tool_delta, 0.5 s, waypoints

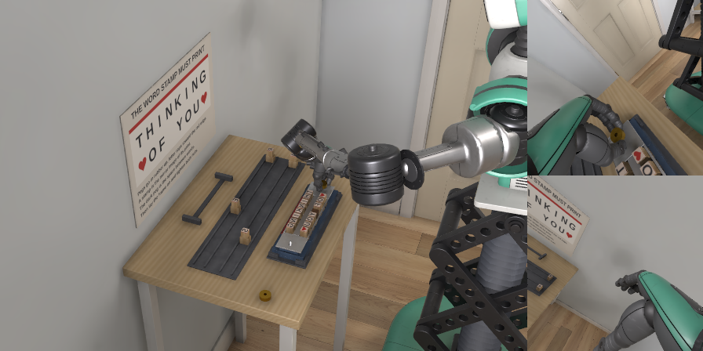R 244 661 1635, 0 100 0, -93 0 38, 96, tips 15 -12 123, 21 106 124, 4 106 125, -13 107 122, -28 104 102. L 145 1050 1359, 1 100 1, -52 1 -85, 17, tips 15 -31 124, 23 -62 125, 6 -63 125, -10 -43 56, -22 -41 51. Base. Camera 1939, 0 60 80, 100 0 0

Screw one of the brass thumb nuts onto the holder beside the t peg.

R499501500500500500500 L499499501501503629485t500481494i499508497m500508497r500500500l501500500 B500500500
